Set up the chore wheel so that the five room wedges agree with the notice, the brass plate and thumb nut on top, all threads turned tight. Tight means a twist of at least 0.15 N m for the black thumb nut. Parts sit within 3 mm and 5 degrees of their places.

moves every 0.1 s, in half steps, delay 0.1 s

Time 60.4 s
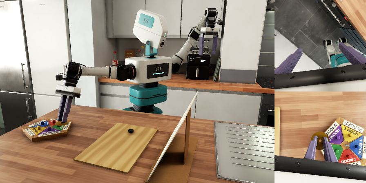C515 R401603495481593468414501552021e396554588 L617532614500600500419500441128e613498682

R404510560500506500500
R429514545500506500500
R456516528
R481510512501502503500
hold
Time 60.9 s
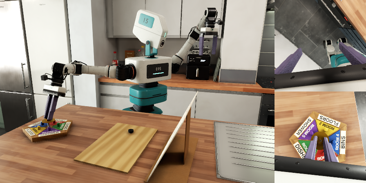C515 R380607508480593469417501556021e394554604 L617532614500600500419500441128e613498682

hold
R501502498
R500504500
R502508501e499512502
R502510501e499512502
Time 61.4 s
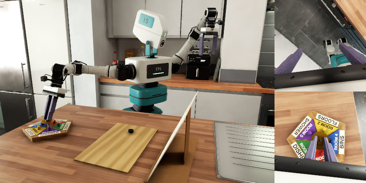C515 R379608509479593469417500556021e394554604 L617532614500600500419500441128e613498682

R500514500
R500518500
R500522500
R500522500
R500518500
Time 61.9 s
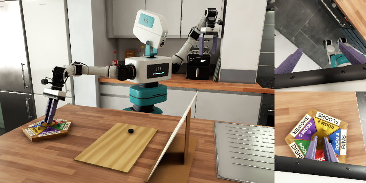C515 R379612509479593469417500556021e394556604 L617532614500600500419500441128e613498682

R500514500
R500508500
hold
hold
R500500500500500500521
hold
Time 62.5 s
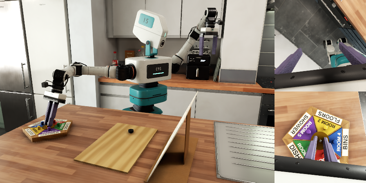C515 R379615509479593469417500556021e394556605 L617532614500600500419500441128e613498682

hold
hold
hold
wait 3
R504478500500500500504
R516458500501500498500
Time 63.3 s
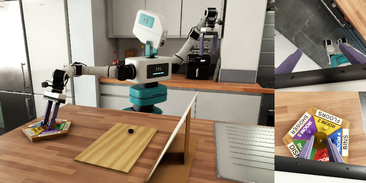C515 R379615509479593469417500556042e394556605 L617532614500600500419500441128e613498682

R553452496507500495500e501492478
R592458492511500493500e503490454
R613472491514500492500e504494447
R621486490514500492500
R622494491512500491500
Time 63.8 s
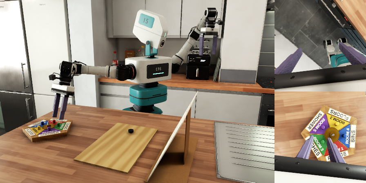C515 R397604507483595475417500556046e395554597 L617533614500600500419500441128e613498682

R622498491511500493500
R622502488511500493500
R623504489509498492500
R623504489509498492500
R622506488508500493500
